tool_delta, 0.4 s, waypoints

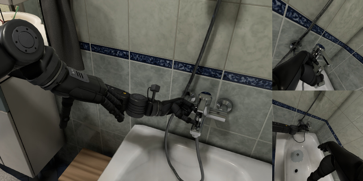R -100 364 405, 0 100 0, 93 0 36, 96, tips 15 -12 123, 21 106 124, 4 106 125, -13 107 122, -28 104 102. L 219 609 678, 82 34 -47, -49 0 -87, 21, tips 15 -22 124, 15 -72 125, 6 -44 74, -10 -40 66, -22 -39 60. Camera 1550, 0 58 81, 100 0 0

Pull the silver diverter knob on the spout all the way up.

R500500500 L502499509500499500499t500500501i500500500m500500500r500500500l500500500
